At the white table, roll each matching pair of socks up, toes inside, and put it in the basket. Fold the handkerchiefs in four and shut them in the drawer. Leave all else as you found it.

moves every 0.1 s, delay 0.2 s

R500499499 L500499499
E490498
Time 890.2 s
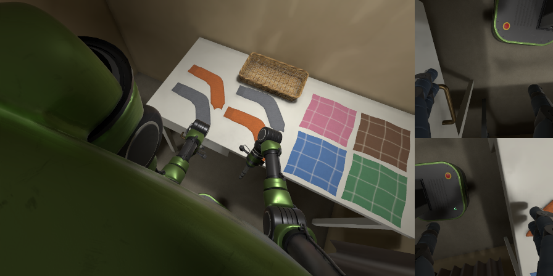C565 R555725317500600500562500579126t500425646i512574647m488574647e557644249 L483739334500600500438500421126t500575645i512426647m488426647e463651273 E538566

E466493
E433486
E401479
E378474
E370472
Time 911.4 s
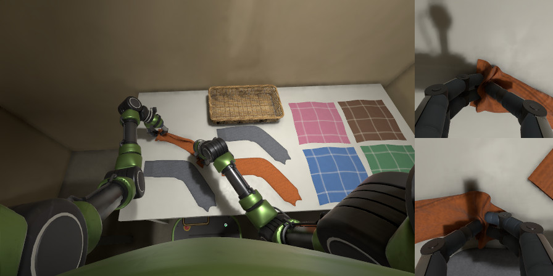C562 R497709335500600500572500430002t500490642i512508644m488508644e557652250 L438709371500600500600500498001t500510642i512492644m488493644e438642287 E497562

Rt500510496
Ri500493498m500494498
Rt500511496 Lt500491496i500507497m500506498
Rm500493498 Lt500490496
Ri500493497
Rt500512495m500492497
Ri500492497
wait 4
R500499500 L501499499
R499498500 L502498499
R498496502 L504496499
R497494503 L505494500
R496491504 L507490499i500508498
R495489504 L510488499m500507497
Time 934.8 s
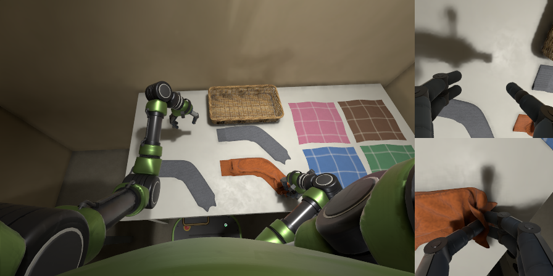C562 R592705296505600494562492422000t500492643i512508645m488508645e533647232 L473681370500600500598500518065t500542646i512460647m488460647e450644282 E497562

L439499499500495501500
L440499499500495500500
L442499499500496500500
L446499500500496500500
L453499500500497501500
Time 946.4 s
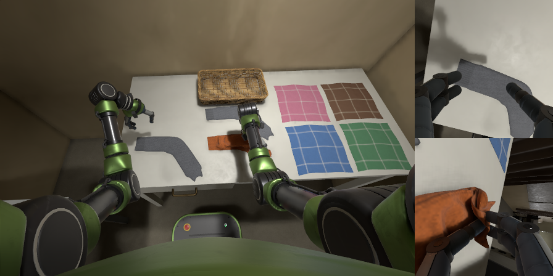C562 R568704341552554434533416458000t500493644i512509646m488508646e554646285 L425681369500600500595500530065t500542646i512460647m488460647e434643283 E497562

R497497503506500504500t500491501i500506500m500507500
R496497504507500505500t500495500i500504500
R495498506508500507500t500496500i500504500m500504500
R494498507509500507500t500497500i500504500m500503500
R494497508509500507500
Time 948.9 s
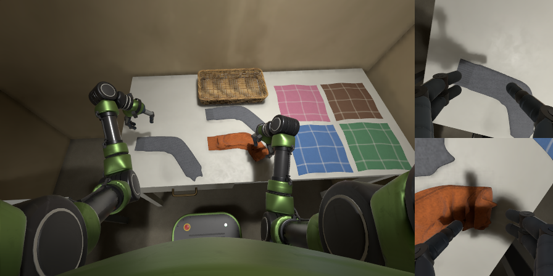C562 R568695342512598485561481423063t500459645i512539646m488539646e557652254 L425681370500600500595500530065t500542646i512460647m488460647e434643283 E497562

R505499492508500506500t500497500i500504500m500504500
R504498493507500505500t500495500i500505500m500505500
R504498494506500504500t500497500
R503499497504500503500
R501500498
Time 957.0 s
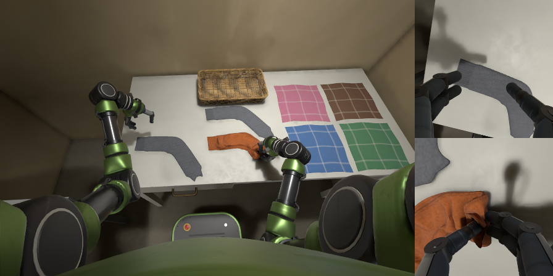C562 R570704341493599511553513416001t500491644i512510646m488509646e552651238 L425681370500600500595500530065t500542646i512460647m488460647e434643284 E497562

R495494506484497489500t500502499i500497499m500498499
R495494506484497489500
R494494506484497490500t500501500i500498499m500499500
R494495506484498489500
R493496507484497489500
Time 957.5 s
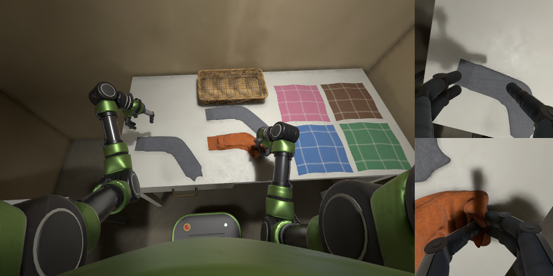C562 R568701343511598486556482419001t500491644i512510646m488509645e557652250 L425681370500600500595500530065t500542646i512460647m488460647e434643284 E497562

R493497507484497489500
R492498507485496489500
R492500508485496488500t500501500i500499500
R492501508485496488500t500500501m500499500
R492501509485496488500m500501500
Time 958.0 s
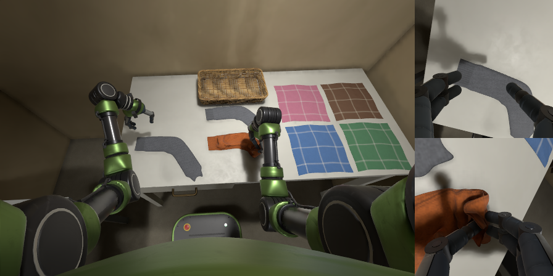C562 R565700346529589464554454430001t500491644i512510646m488509646e557651266 L425681370500600500595500530065t500542646i512460647m488460647e434643283 E497562

R491502509486495488500i500499500
R490503509486495488500m500500501
R490504508487495489500m500499500
R490505508488495490500m500499500
R492504506490496491500
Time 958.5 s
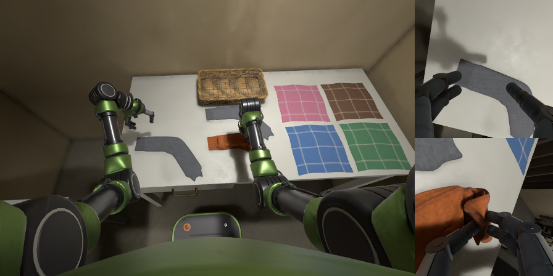C562 R562701349547571447547429447002t500490645i512510646m488510646e554647282 L425681369500600500595500530065t500542646i512460647m488460647e434643283 E497562

R494503505493497493500
R497502502496498496500
R498501501
hold
R500500499500500500500
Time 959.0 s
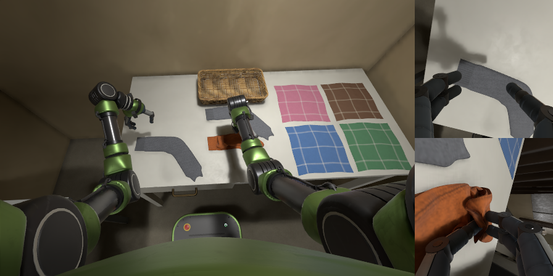C562 R559702352558557442540418459002t500490645i512510646m488509646e549642292 L425681369500600500595500530065t500542646i512460647m488460647e434643283 E497562

hold
hold
hold
R500499499501500501500
Rt500499500
R500500500504500503500i500500501m500501500
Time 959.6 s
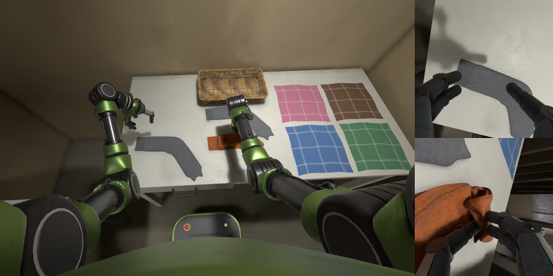C562 R559702352558557442540418459002t500491645i512510646m488509646e549642293 L425681369500600500595500530065t500542646i512460647m488460647e434643283 E497562

R499501501506500506500t500496500i500502500m500503500
R498501501509500509500t500495500i500504500m500505500
R497500502511500511500
R496501502512499512500t500494500i500505500m500506500
R496500503513499513500i500504500
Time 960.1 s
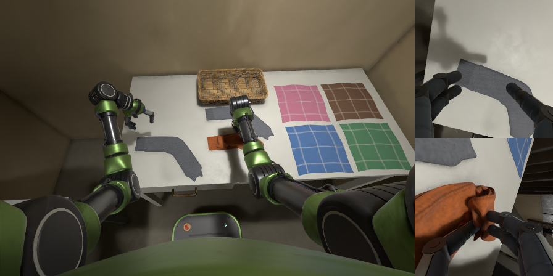C562 R558703353553567447547425453009t500486645i512513647m488512646e550644290 L425681369500600500595500530065t500542646i512460647m488460647e434643283 E497562

R495500504512499512500t500494500i500506500m500506500
R495500505511499512500
R494500505510499511500t500495500i500505500m500505500
R494500505510498510500t500495500i500504500m500504500
R493499504509498509500t500494500i500504500m500504500
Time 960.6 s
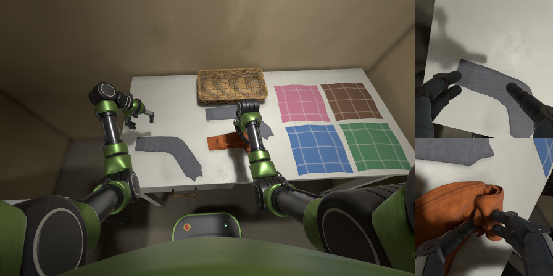C562 R555704355539584462560446441022t500480645i512519647m488519646e553647281 L425681369500600500595500530065t500542646i512460647m488460647e434643283 E497562

R494498504508498508500t500493500i500504500m500504500
R495496503507498508500t500493500i500504500m500504500
R497493502507498507500t500493500i500505500m500505500
R499490501507499507500i500504500m500504500
R500488500507500507500i500505500m500505500
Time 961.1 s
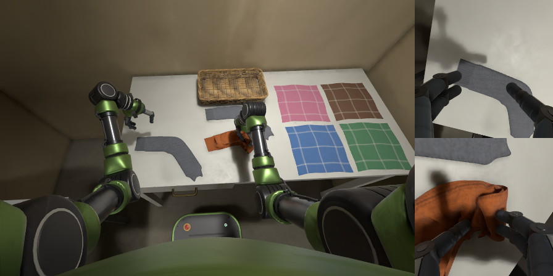C562 R552703358528593474568462437037t500471645i512525647m488525646e555649275 L425681369500600500595500530065t500542646i512460647m488460647e434643283 E497562

R501487499506500507500t500498500i500505500m500505500
R502487498506500507500t500497500i500505500m500505500
R503488497506500507500t500496500i500505500m500505500
R505489496506500506500i500504500m500504500
R507490494505500506500t500495500i500505500m500505500
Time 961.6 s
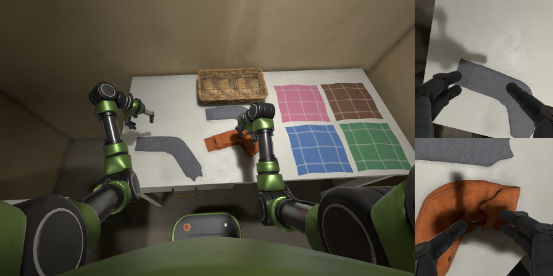C562 R552698358518597484572476435049t500466645i512532647m488532646e556650270 L425681369500600500595500530065t500542646i512460647m488460647e434643283 E497562

R509492492505500506500i500504500m500504500
R509492491505500506500t500495500i500506500m500506500
R509493491505500506500i500504500m500504500
R509493491505500505500t500494500i500506500m500506500
R509493491505500505500t500496500i500504500m500504500
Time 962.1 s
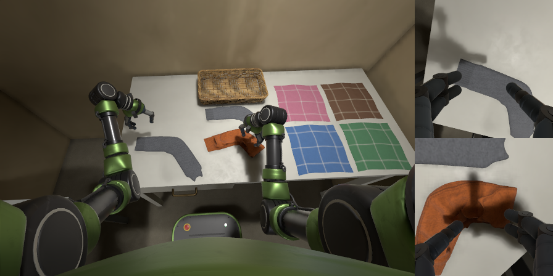C562 R555694356508599493574489433061t500460645i512539647m488539646e558651264 L425681370500600500595500530065t500542646i512460647m488460647e434643283 E497562

R508494492504500504500t500495500i500505500m500505500
R506495494503500504500
R504496496502500503500
hold
R501499498
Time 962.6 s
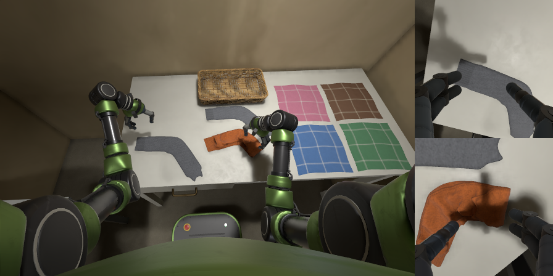C562 R558692353501600499574499433073t500454645i512545647m488545646e558652258 L425681370500600500595500530065t500542646i512460647m488460647e434643283 E497562

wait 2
R501500499501500500500
R501501498t500501500i500499500m500499500
R502503497502501501500
R503504496503502503500t500504500i500496500m500496500
R504507494505504505500i500498500m500497500
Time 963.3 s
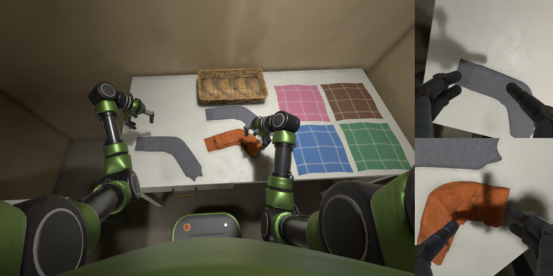C562 R559691353500600500574500433074t500454645i512545647m488545646e558652257 L425681370500600500595500530065t500542646i512460647m488460647e434643283 E497562

R506509493506505506500i500497500m500497500
R507511491507505506500t500502500
R507512491507506506500t500506500i500495500m500496500
R507512490507506506500i500495500m500495500
R507513491507506506500t500505500i500495500m500495500
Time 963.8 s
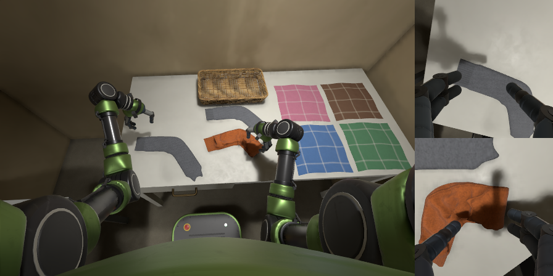C562 R560695351493599508570510429067t500457645i512542647m488542646e557652250 L425681370500600500595500530065t500542646i512460647m488460647e434643283 E497562

R506512492507505506500t500504500i500495500m500495500
R505513492506504506500t500502500i500499500m500499500
R504512494505503505500t500505500i500496500m500496500
R503512496504503503500t500501500i500499500m500499500
R501512498t500504500i500496500m500496500
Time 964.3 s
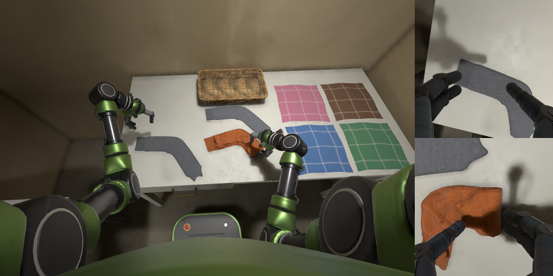C562 R563701347485597519562524425054t500464645i512536647m488536647e554652242 L425681370500600500595500530065t500542646i512460647m488460647e434643284 E497562

R500512499t500500501i500498500m500498500
R499510500t500500501
R500507500t500499500
R500504500
hold
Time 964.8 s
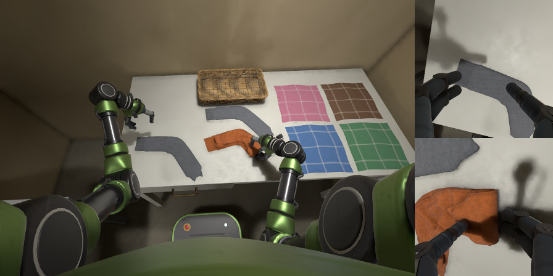C562 R563706347483596522559528425049t500467646i512533647m488533647e553652240 L425681370500600500595500530065t500542646i512460647m488460647e434643284 E497562

hold
Ri500501500
hold
Rm500501501
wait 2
Rt500504499i500498500m500498500
R500503499501500501500i500497500m500497500
R500503499502500502500t500504499
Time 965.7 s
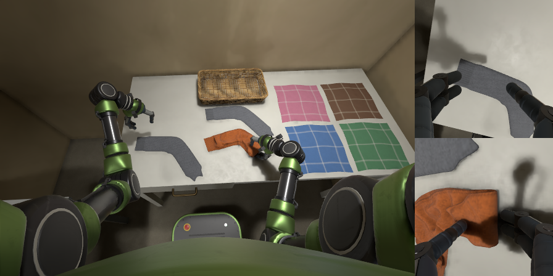C562 R563707347483596522559528425048t500466645i512532646m488532646e553652241 L425681370500600500595500530065t500542646i512460647m488460647e434643284 E497562

R500502498503500502500t500503500i500498500m500498500
R500502498503500502500t500503500i500498500m500498500
R501502498503500503500t500503500i500497500m500498500
R501502498503500503500m500498500
R500502498504500503500t500502500m500498501
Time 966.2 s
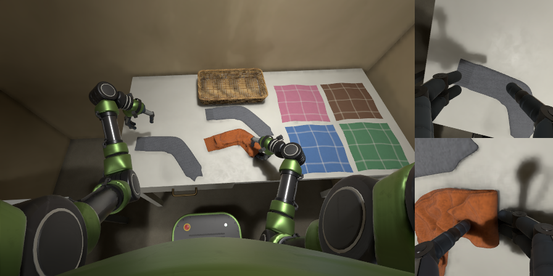C562 R564707347481595525559531425039t500472645i512528646m488528646e552652240 L425681370500600500595500530065t500542646i512460647m488460647e434643284 E497562

R500502498504499503500t500502500i500498501m500498501
R500502498505500504500t500502500m500498501
R501502499505500504500t500503500i500498501
R501502499505500504500t500503500i500498500m500499500
Rt500503500m500499500
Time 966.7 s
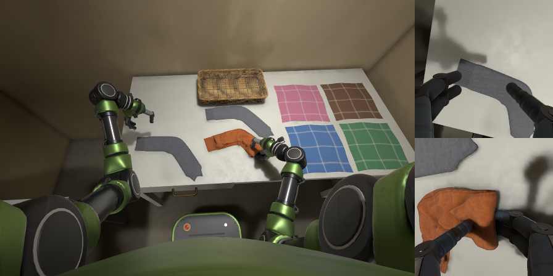C562 R564707346477592530557538427032t500475645i512524646m488524646e551651239 L425681370500600500595500530065t500542646i512460647m488460647e434643284 E497562

Ri500499500m500499500
R499501499501500501500t500502500m500499501
Rt500502500i500499501m500499501
Rm500499501
Rt500502499i500498500m500499500
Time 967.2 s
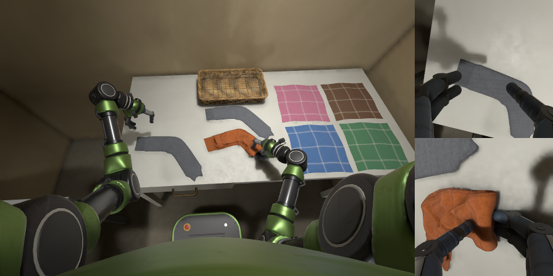C562 R564707346474590534556543429025t500478645i512521645m488521645e551651239 L425681370500600500595500530065t500542646i512460647m488460647e434643284 E497562

Rt500502500m500498500
hold
Ri500499500
Rt500502500i500499500m500499500
Ri500498500
hold
R500500499499500499500
R500499500498500498500t500499501i500500501m500500501
R500497500496500496500
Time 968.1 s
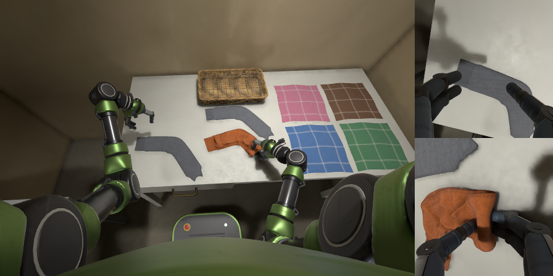C562 R564708346474590534556543429018t500482644i512518645m488518645e551651238 L425681370500600500595500530065t500542646i512460647m488460647e434643284 E497562

R500495501493499494500i500501501m500501501
R500494501490499492500t500499500
R499493502488499491500t500498500i500501500m500501500
R499493502487499490500
R499493502486499489500
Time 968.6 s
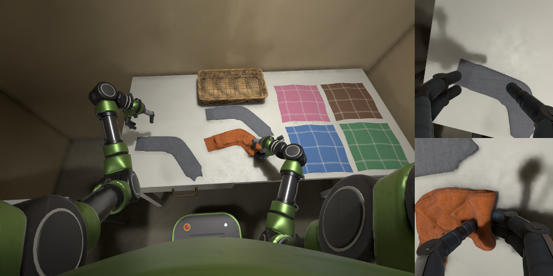C562 R564706346481595524560530426020t500481645i512518646m488518646e552652240 L425681370500600500595500530065t500542646i512460647m488460647e434643284 E497562

R499494502486498488500
R498495502486498488500
R498495503487498488500
R497495503487497489500
R497495503487497489500
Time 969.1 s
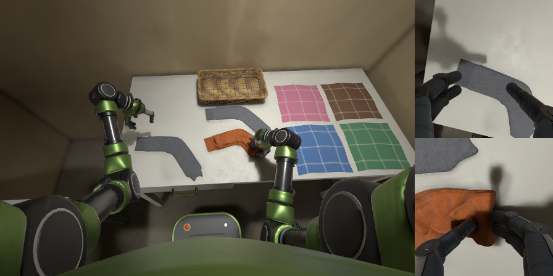C562 R564704347498600503564503424022t500479645i512519646m488519646e556652247 L425681370500600500595500530065t500542646i512460647m488460647e434643284 E497562

R497495503487497488500
R497496503487497488500
R497496503487497488500
R496497503487497488500
R496497503487497488500
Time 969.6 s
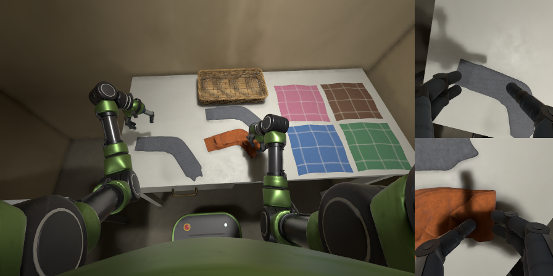C562 R563702348517597483566476429022t500479645i512519646m488519646e558652258 L425681370500600500595500530065t500542646i512460647m488460647e434643283 E497562

R496497504487496488500
R495497504488496488500
R495498504488496487500
R495498504488496487500
R495499504488496487500
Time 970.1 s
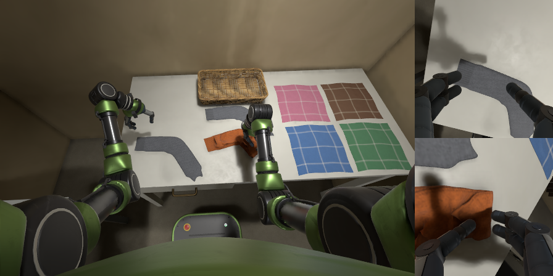C562 R561701350536587466562450440022t500479645i512519646m488519646e556650271 L425681369500600500595500530065t500542646i512460647m488460647e434643283 E497562

R494499504489496487500
R494499504489495487500
R494499504490495488500
R495500504491496489500
R496500503493497491500
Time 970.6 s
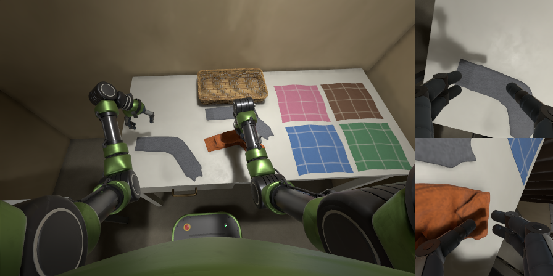C562 R559700352556569454553428455022t500479645i512519646m488519646e552647282 L425681369500600500595500530065t500542646i512460647m488460647e434643283 E497562

R497500502494497493500
hold
hold
hold
R501500499500500500500
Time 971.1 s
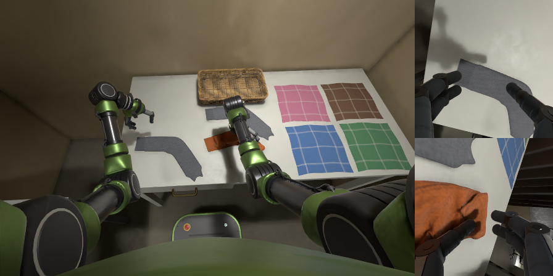C562 R558700353565558451546418465022t500479645i512519646m488519646e548643290 L425681369500600500595500530065t500542646i512460647m488460647e434643283 E497562

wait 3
R500499499
R500498499501501501500t500499500i500502500m500502500
R501496498503502504500
R502493498506503507500t500496500i500504500m500504500
R503492498509503511500t500497500
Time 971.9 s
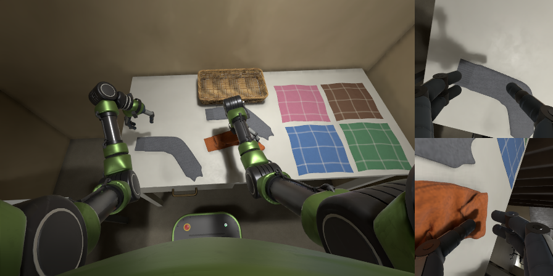C562 R558700353565558451546419464023t500479645i512520646m488520646e548643290 L425681369500600500595500530065t500542646i512460647m488460647e434643283 E497562

R503491498511504513500t500496500i500504500m500504500
R504492496513505515500t500497500
R504493495514505515500t500496500i500504500m500504500
R505495495515504515500
R505496494515504515500t500497500i500504500m500503500
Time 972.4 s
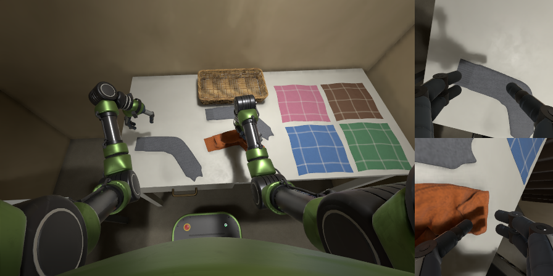C562 R558697352549576458557435450033t500474645i512524646m488525646e552647282 L425681369500600500595500530065t500542646i512460647m488460647e434643283 E497562

R505497494515504515500m500502500
R505498494515504515500t500497500i500503500m500503500
R505498494515504515500
R505498494515504515500t500496500i500503500m500504500
R505497494514504515500
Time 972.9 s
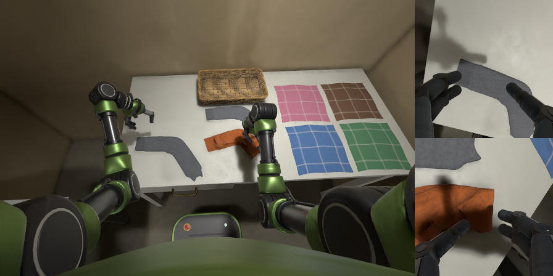C562 R560697351527593476566464434041t500470645i512529646m488529647e557651268 L425681369500600500595500530065t500542646i512460647m488460647e434643283 E497562

R505497495514504514500t500497500i500503500m500503500
R504498495512503512500
R504499496510503510500
R502499497507502506500
R501499498504501503500
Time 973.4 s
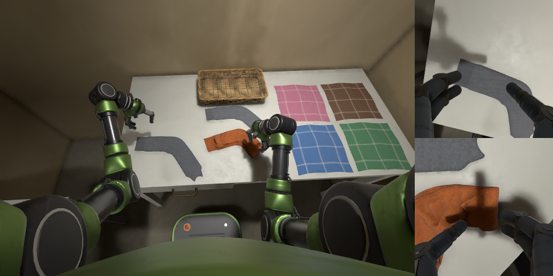C562 R561696349505600495566493425049t500466645i512532646m488532647e557652255 L425681370500600500595500530065t500542646i512460647m488460647e434643283 E497562

hold
hold
hold
R501500499500500501500i500501500
R501501499t500498500i500502500m500502500
R501503498502501502500
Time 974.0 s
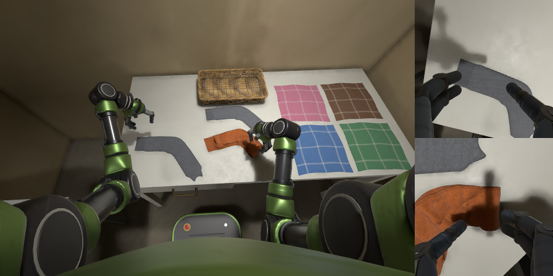C562 R562696349500600500566500424049t500466645i512532646m488533647e557652251 L425681370500600500595500530065t500542646i512460647m488460647e434643283 E497562

R501505498503501502500t500496500i500504500m500504500
R501509498505501503500
R501511499506502504500t500496500i500504500m500504500
R501513498506502505500t500497500i500504500m500504500
R502514498506502506500t500496500i500504500m500504500
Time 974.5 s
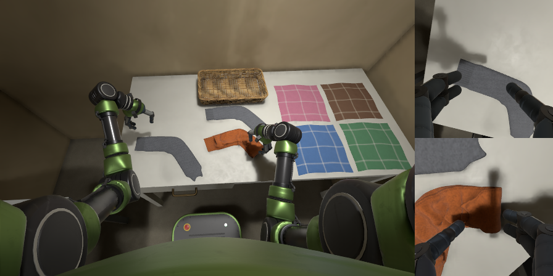C562 R562698349497600504565505424056t500463645i512536646m488536646e557652249 L425681370500600500595500530065t500542646i512460647m488460647e434643283 E497562

R502514498506502505500
R502513498505502504500m500502500
R500512498
R500511499
R500509499501500500500
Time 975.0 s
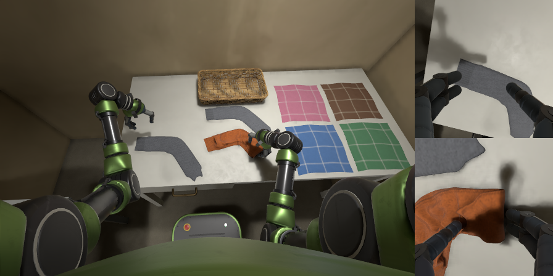C562 R562704349490599513561516423064t500459645i512540646m488540646e555652245 L425681370500600500595500530065t500542646i512460647m488460647e434643284 E497562

R500507499
R500504499
hold
hold
hold
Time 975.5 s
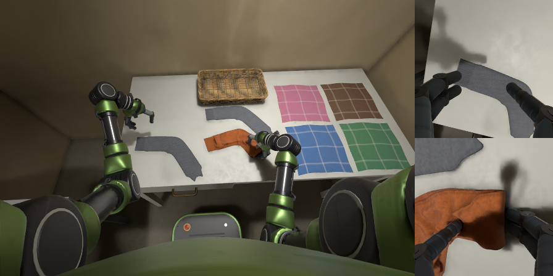C562 R562707349490599514561517423064t500458645i512540646m488540646e555652245 L425681370500600500595500530065t500542646i512460647m488460647e434643284 E497562

R501503499501500501500t500503500i500498500m500498500
R502503498t500506499i500495500m500495500
R502503497502500502500t500511499i500492500m500492500
R502502498t500510499i500492500m500492500
R501502498502500502500t500512498i500489499m500489499
R501502498502500502500t500512498i500489499m500488499
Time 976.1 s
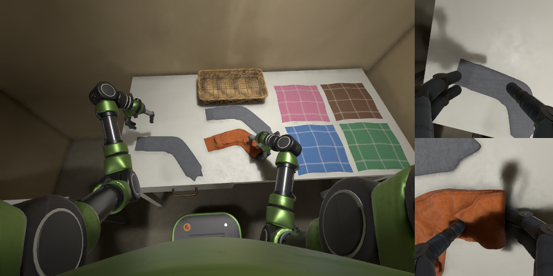C562 R563707348489598514561518423053t500466645i512536646m488536646e555652244 L425681370500600500595500530065t500542646i512460647m488460647e434643284 E497562

R501501497503500502500t500510498i500490499m500490499
R502500497503500502500i500493500m500493500
R502500496503500502500t500502500
Rt500500501
R501500497502500502500t500498502i500500501m500500501
